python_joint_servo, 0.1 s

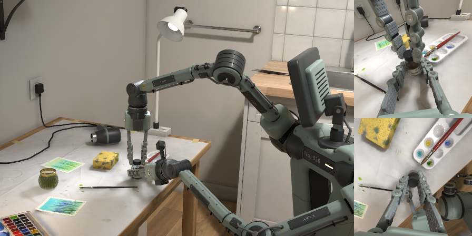R joints 136 -7 128 92 40 68 50, 509 -453 71, 0 -1 -100, -95 31 0, 26. L joints 59 -18 -66 71 -130 40 -1, 507 -447 27, 21 -91 -37, -97 -22 0, 37. Torso joints 169. Camera 1092 1136 752, -40 -87 -30, -91 41 3
right.servo_j([2.373, -0.130, 2.231, 1.605, 0.704, 1.180, 0.878])
right.gripper.move(0.026)
left.servo_j([1.027, -0.316, -1.156, 1.243, -2.262, 0.691, -0.025])
left.gripper.move(0.037)
torso.move(0.169)

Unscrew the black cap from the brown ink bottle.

right.servo_j([2.409, -0.095, 2.280, 1.600, 0.649, 1.159, 0.486])
right.gripper.move(0.000)
left.servo_j([1.030, -0.316, -1.157, 1.243, -2.257, 0.693, -0.031])
left.gripper.move(0.027)
